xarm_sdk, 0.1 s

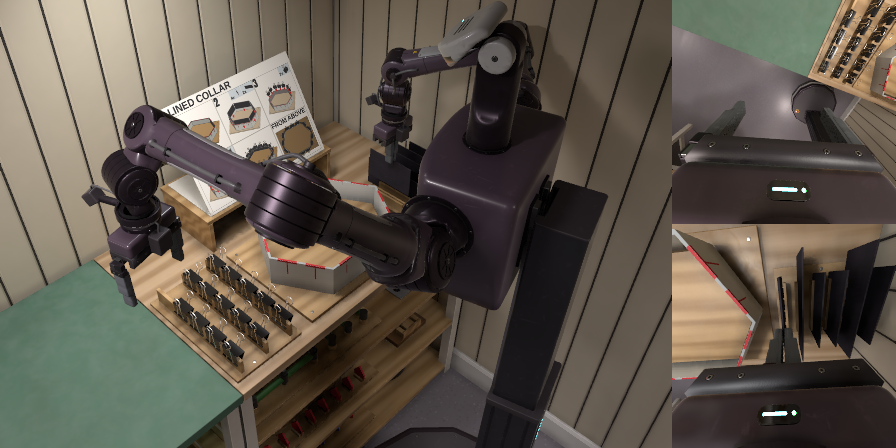R 438 -483 162, 1 1 -100, -25 -97 -1, 2. L 470 393 468, 0 0 -100, 0 -100 0, 110. Base. Camera -194 960 1313, 36 -65 -67, -87 -49 0
right.set_servo_cartesian([438.0, -482.9, 161.8, -179.5, -0.5, -14.7])
right.set_gripper_position(17)
left.set_servo_cartesian([470.4, 392.9, 467.7, 180.0, 0.1, 0.0])
left.set_gripper_position(850)
base.move(0.0, 0.0, 0.0)

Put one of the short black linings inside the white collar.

right.set_servo_cartesian([434.5, -471.3, 205.9, -179.8, -0.1, -17.7])
right.set_gripper_position(3)
left.set_servo_cartesian([470.5, 392.9, 467.6, 179.9, 0.1, 0.0])
base.move(-0.1, 0.0, 0.0)
